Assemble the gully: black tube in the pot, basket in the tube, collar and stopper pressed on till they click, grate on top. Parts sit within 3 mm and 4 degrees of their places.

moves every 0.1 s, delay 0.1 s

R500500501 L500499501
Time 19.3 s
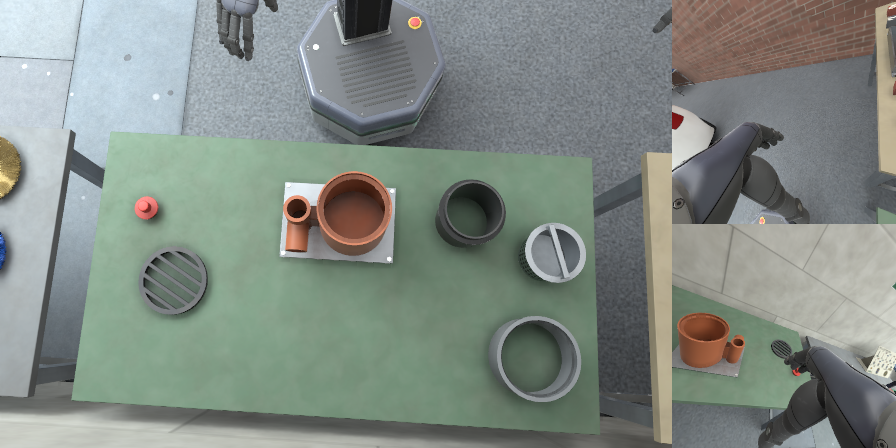C579 R460738387509598483459488409096t515488623i521606624m504606625r487607622l472604602e482749468 L656735396502599484425491435096t515512623i521394624m504394625r487393622l472396602e572717422

B503499497
B510498491
B520495482
B530493474
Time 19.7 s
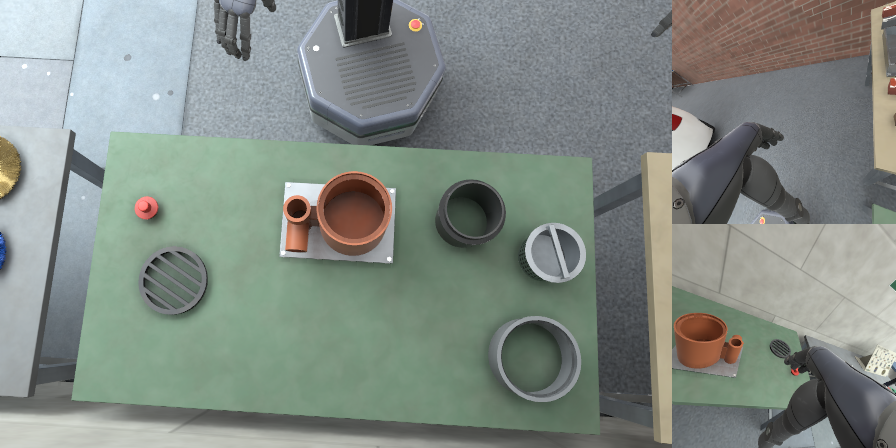C579 R459738387508598483458488410096t515488623i521606624m504606625r487607622l472604602e482749467 L654734392502599483423491436096t515512623i521394624m504394625r487393622l472396602e571716419

R499501496 B538490466
B544488460
B549487456
L498499501 B552486454
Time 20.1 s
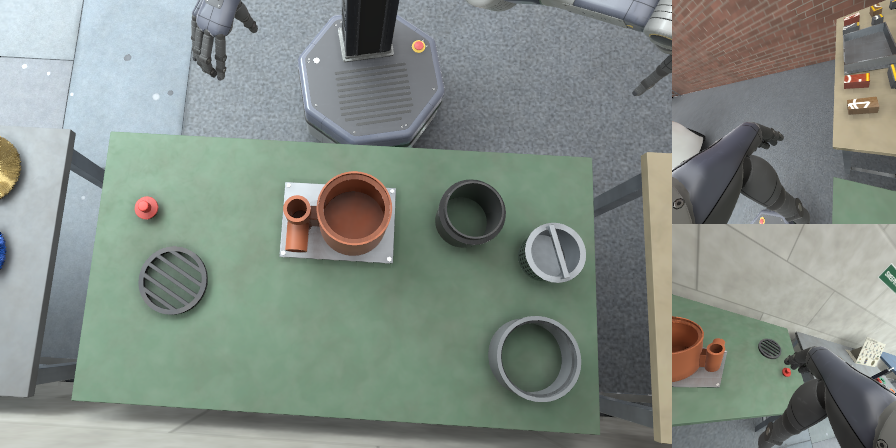C579 R448738375506598482448488415096t515488623i521606624m504606625r487607622l472604602e480749454 L642735359500599484417491445096t515512623i521394624m504394625r487393622l472396602e564716398

B553485452
B552486452
B549487455
B544488460
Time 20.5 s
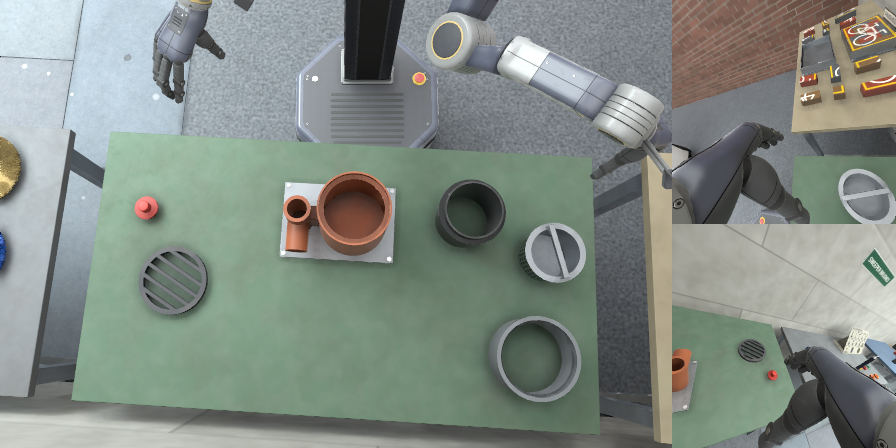C579 R431738363504598482436488424096t515488623i521606624m504606625r487607622l472604602e474749437 L621735318498599484410491458096t515512623i521394624m504394625r487393622l472396602e550716369

B538489465
B531492471
B523495480
B513497489
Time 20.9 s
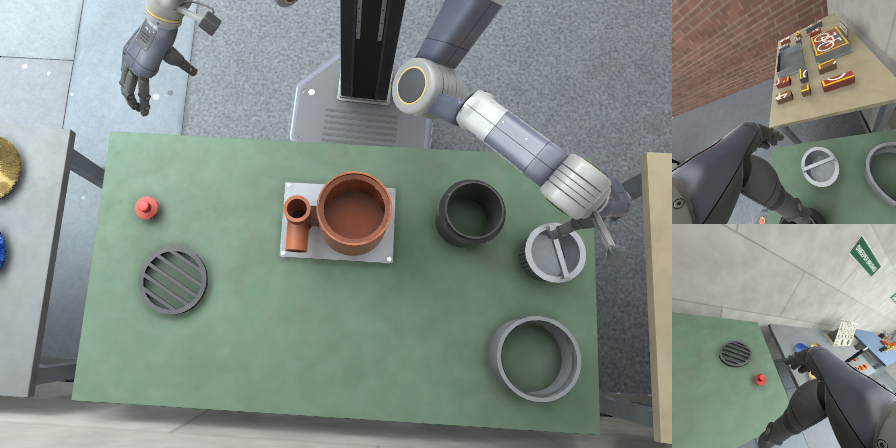C579 R418738357502598482429489431096t515488623i521606624m504606625r487607622l472604602e469749425 L602735293496599484406491467096t515512623i521394624m504394625r487393622l472396602e536717349

hold
hold
B500500500
Lt500502499i500497498m500499499
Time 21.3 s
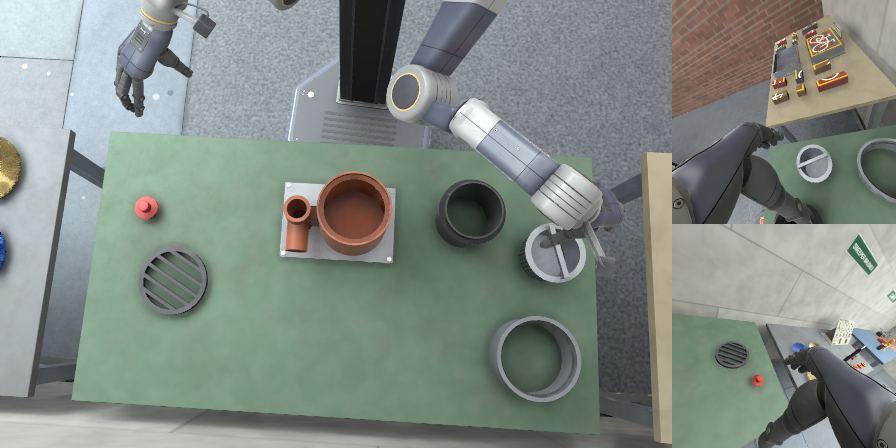C579 R417738357502598481428488432096t515488623i521606624m504606625r487607622l472604602e468749423 L601735291496599484406491469096t515512623i521394624m504394625r487393622l472396602e533717346

Lt500509496i500489495m500493497r500497498l500499499
Lt500516491i500481488m500485491r500489494l499493495
Lt498519487i500480486m500484489r500485491l499489492
Lt500515488i500489490m500484487r500485489l498482484
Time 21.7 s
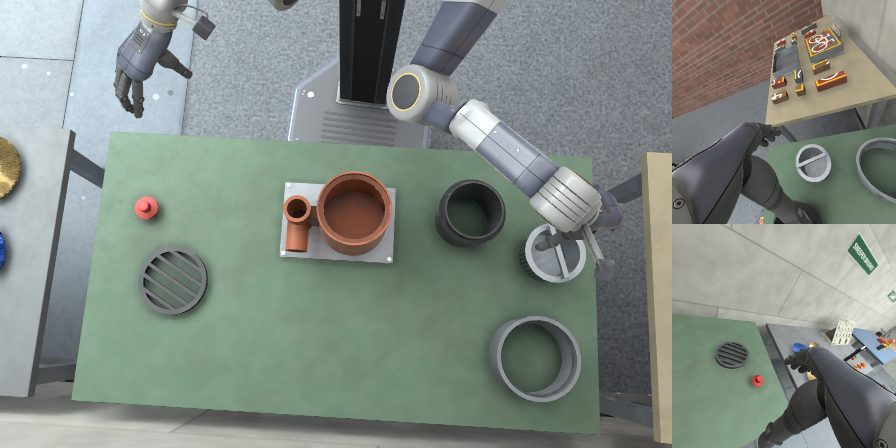C579 R416738356502598482428489432096t515488623i521606624m504606625r487607622l472604602e467749422 L600735290496599484405491469096t515525617i521381617m504383619r487386618l472393601e533716345

Lt499508492i500492492m500489491
Lm500494495r500493494
Lt500501498r500494495l499496496
Lt501501499l499497496
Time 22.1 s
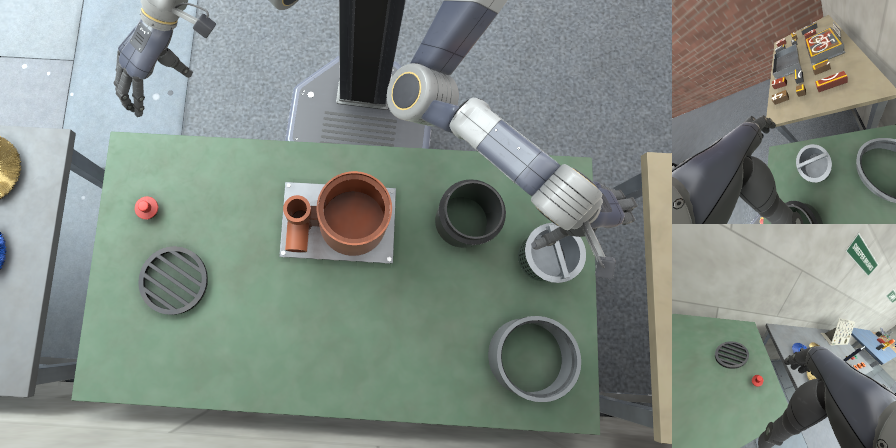C579 R417738357502598481428488432096t515488623i521606624m504606625r487607622l472604602e467749422 L600735290496599484405491469096t514536607i521370607m504370608r487373607l471380589e533717345

R500500498499500500500 Ll499496496
R499500493497501498500 Ll499496496
R496499484494502497500
R494499473491503495500
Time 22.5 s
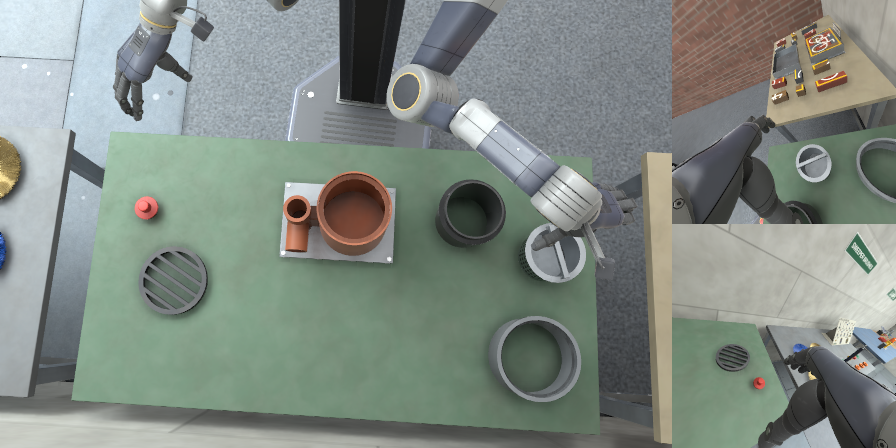C579 R416738354503598478427488433096t515488623i521606624m504606625r487607622l472604602e467749422 L600735290496599484405491469096t515536606i521370607m504370608r487369605l470376585e533717345

R492498463489505493500
R490497455487506492500
R489496449485506491500e482501482
R489495445484506490500e478500483
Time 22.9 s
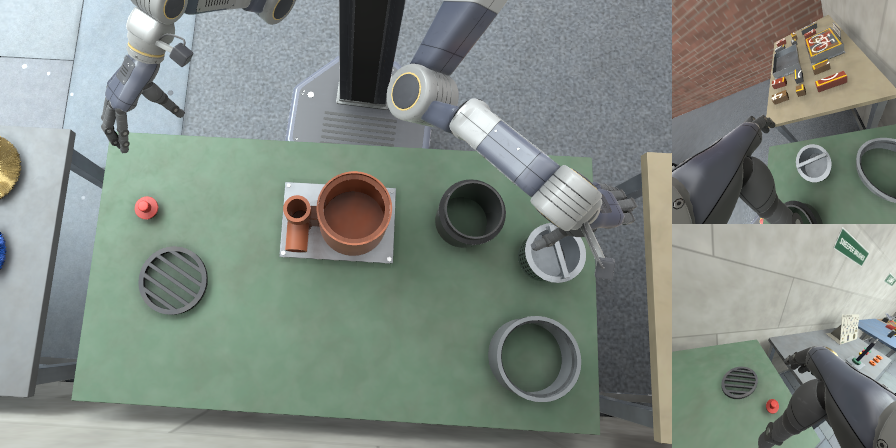C579 R413737335512591461421485441096t515488623i521606624m504606625r487607622l472604602e462750415 L600735290496599484405491469096t515536606i521370607m504370608r487369605l470376585e533717345

R487495443483507489500e473498483
R487496443484507489500e470497485
R485498447486507489500e468495487
R483501452487507490500e467492489
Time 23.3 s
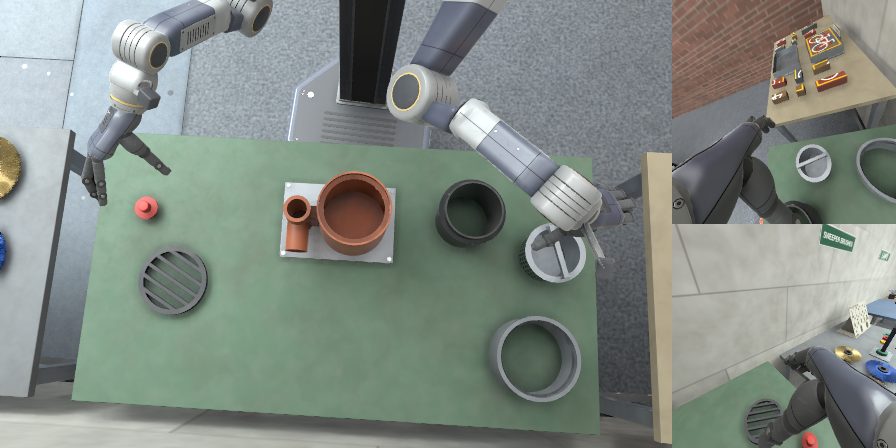C579 R407735309521577440413487453096t515488623i521606624m504606625r487607622l472604602e450749407 L600735290496599484405491469096t515536606i521370607m504370608r487369605l470376585e533717345

R481506458489507491500e466491493
R479511466491507491500e466490496
R476514475493507492500e468489499
R475516483495507493500e472488501
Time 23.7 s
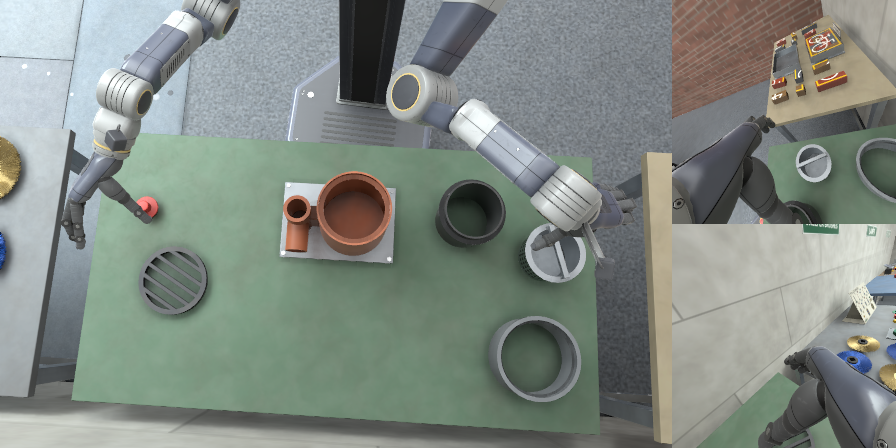C579 R398738290524564427407493463096t515488623i521606624m504606625r487607622l472604602e435745404 L600735290496599484405491469096t515536606i521370607m504370608r487369605l470376585e533717345

R475517490496507494500e475488503
R477516495497506496500e479490504
R481512499498505497500e484492503
R487508501499504498500e490494501
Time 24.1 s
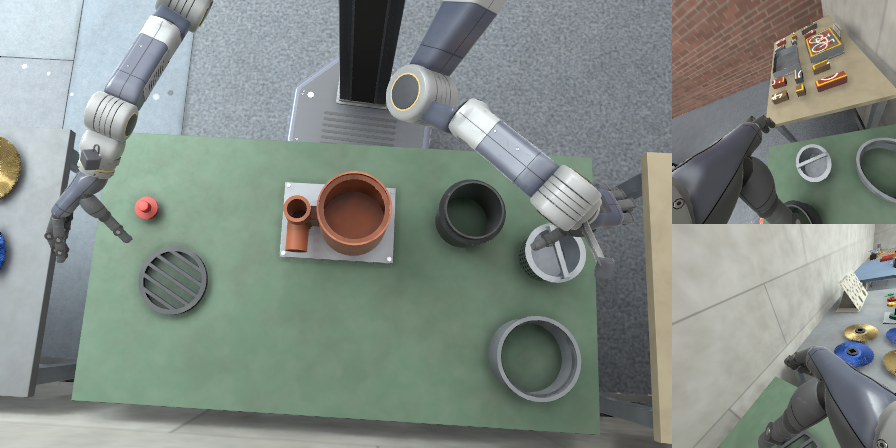C579 R387745285522559422404499472096t515488623i521606624m504606625r487607622l472604602e424740405 L600735290496599484405491469096t515536606i521370607m504370608r487369605l470376585e533717346

R494504501e495497500
hold
hold
hold
hold
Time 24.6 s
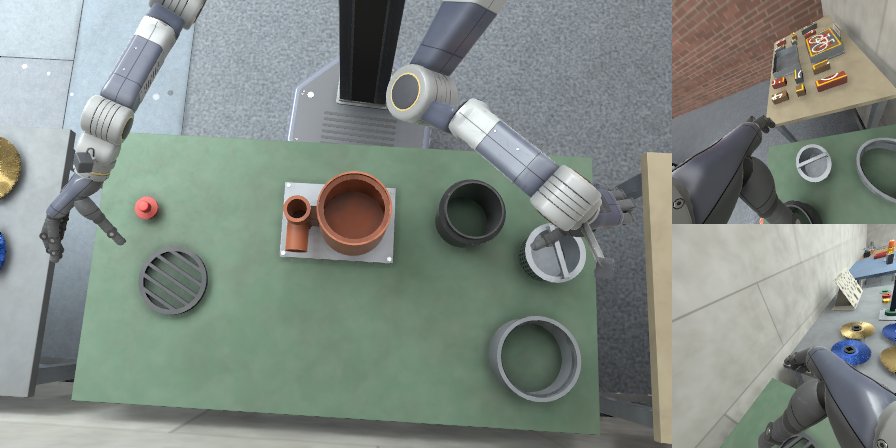C579 R384747285521558421403500475096t515488623i521606624m504606625r487607622l472604602e421739406 L600735290496599484405491469096t515536606i521370607m504370608r487369605l470376585e533717346

hold
R502498502
hold
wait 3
L504499502501500498500
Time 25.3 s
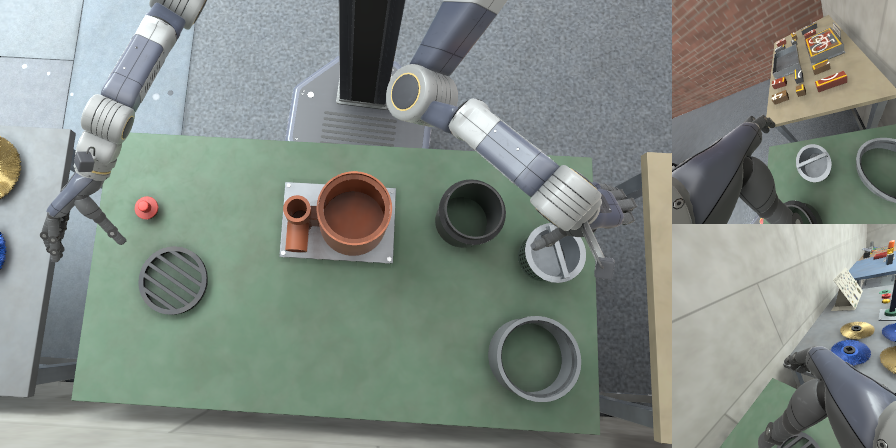C579 R385747285521558421403500475096t515488623i521606624m504606625r487607622l472604602e422739406 L600735290496599484405491469096t515536606i521370607m504370608r487369605l470376585e533717346

L509498504502500495500
L514497507503501492500
L518495508505501490500
L521493509506502487500
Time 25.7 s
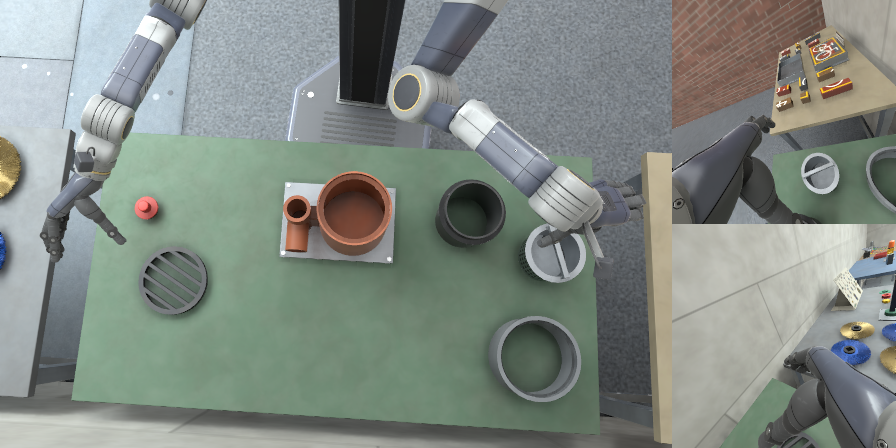C579 R385747285521558421403500475096t515488623i521606624m504606625r487607622l472604602e422739406 L605734292505599488405501469096t515536606i521370607m504370608r487369605l470376585e534718346

L524491511507502484500
L526487512509502482500
L527484512511503480500
L527481513513504477500
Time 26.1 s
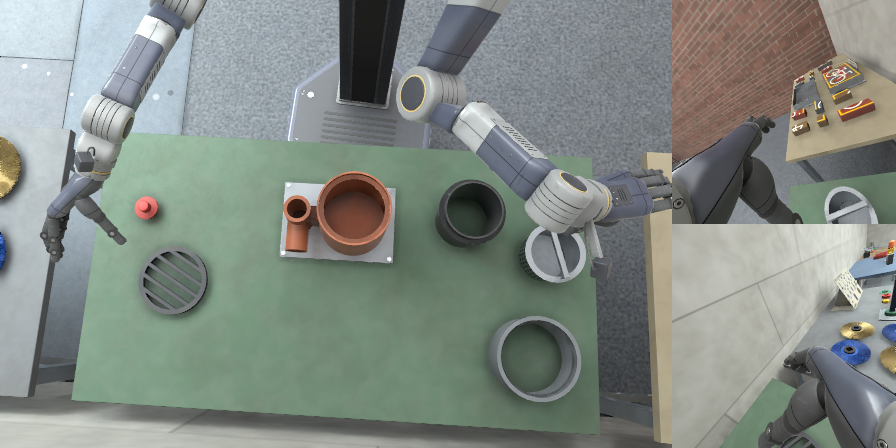C579 R385747285521558421403500475096t515488623i521606624m504606625r487607622l472604602e421739406 L616729297530596500408529474096t515536606i521370607m504370608r487369605l470376585e538723349

L526477512515504475500
L523472511517504473500
L518469509520505472500
L512468506522506470500
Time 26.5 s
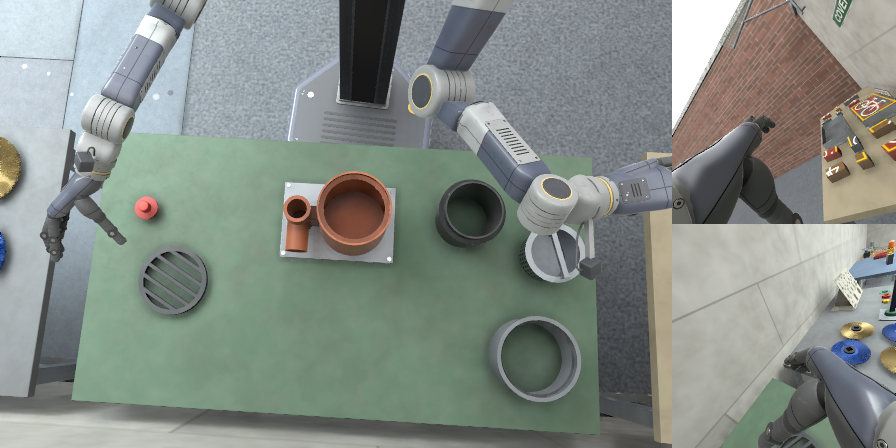C579 R385747285521558421403500475096t515488623i521606624m504606625r487607622l472604602e421739406 L628717302564574519426566492096t515536606i521370607m504370608r487369604l470376585e543731354

L504468501524506469500e519521523
L495468497527506467500e521520525
L485471492529506466500e519519528
L475476486529507465500e518517530
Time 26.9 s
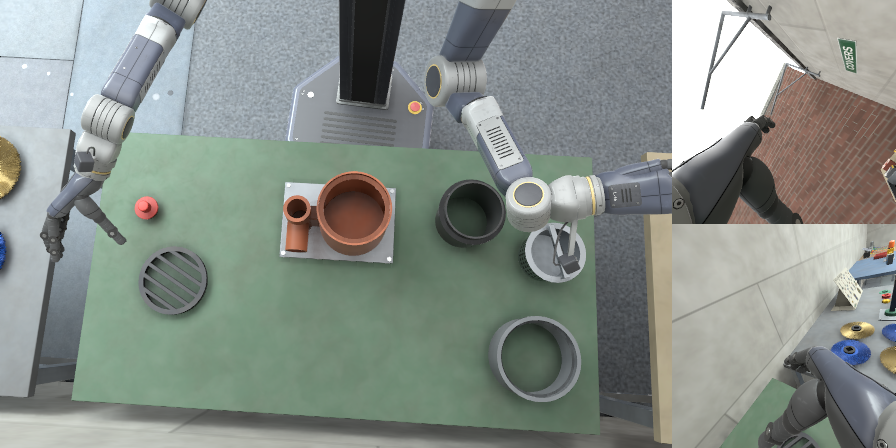C579 R385747285521558421403500475096t515488623i521606624m504606625r487607622l472604602e421739406 L629700302592525531466589529096t515536606i521370607m504370608r487369604l470376585e551739363

L466481480527510464500e518515531
L459484474522516465500e519513531
L456487471514525470500e519510527
L458490471507532480500e516507522
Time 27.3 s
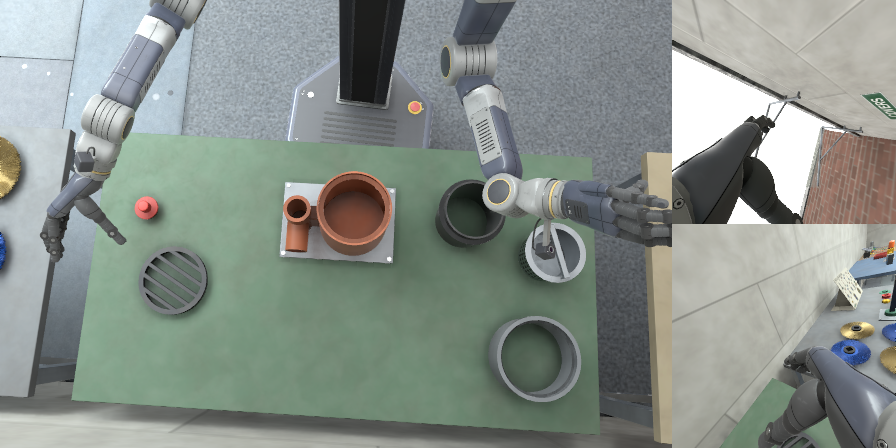C579 R385747285521558421403500475096t515488623i521606624m504606625r487607622l472604602e421739406 L612690291593465510522576561096t515536606i521370607m504370608r487369604l470376585e559746377

L462494474505535489500e514504516
L464499477506535495500e512503514
L465506480509533500500e510502514
L465513483511531503500e509502514
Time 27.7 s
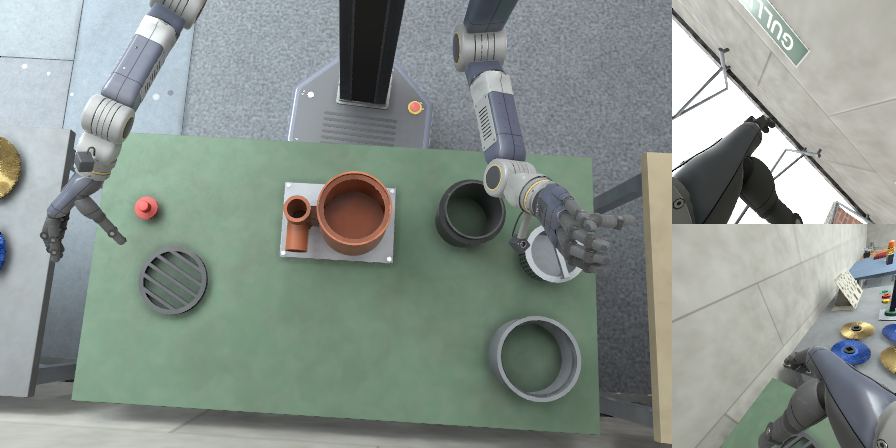C579 R385747285521558421403500475096t515488623i521606624m504606625r487607622l472604602e421739406 L594688277579453461561564546096t515536606i521370607m504370608r487369604l470376585e566749386

L466520486514529506500e507502515
L468526490517526509500e505502515
L470530494518523512500e503501515
L474533498519519514500
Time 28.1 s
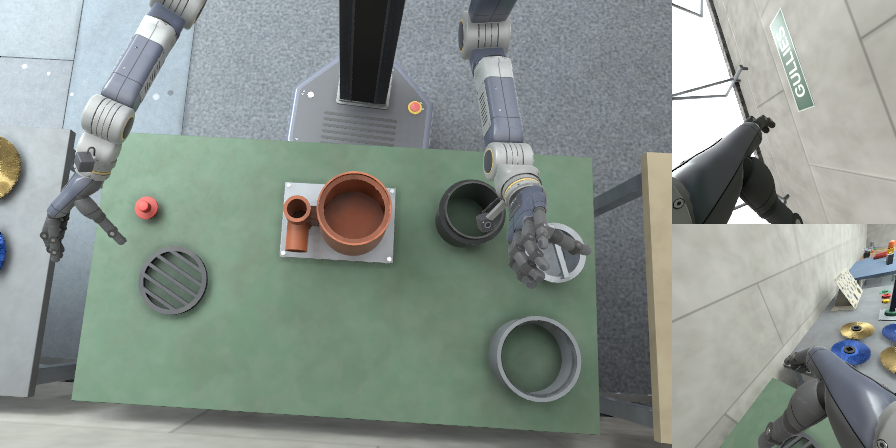C579 R385747285521558421403500475096t515488623i521606624m504606625r487607622l472604602e421739406 L578700270558474423571562533096t515536606i521370607m504370608r487369604l470376585e569749393

L477534502520515517500
L481533505520512519500
L485531508519508521500
L490528511519504523500
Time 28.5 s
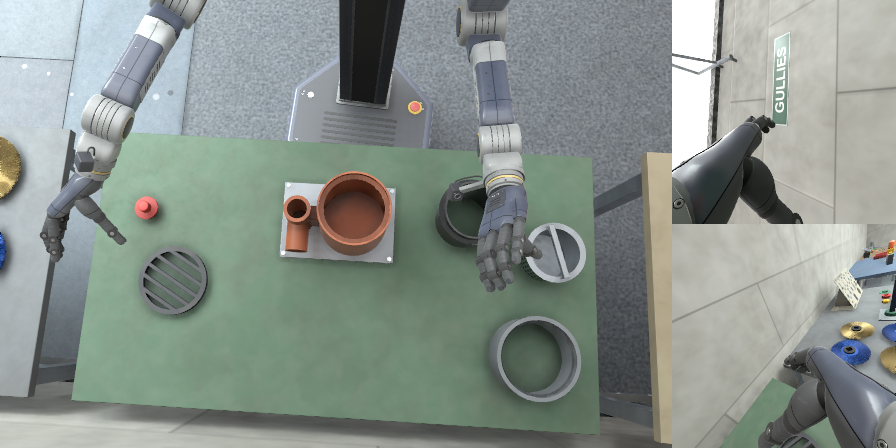C579 R385747285521558421403500475096t515488623i521606624m504606625r487607622l472604602e421739406 L568716270543513410561569539096t515536606i521370607m504370608r487369604l470376585e568750399

L491525513517501524500
L495520514515497524500
L499515515513493525500
L503510515511491526500e492500505
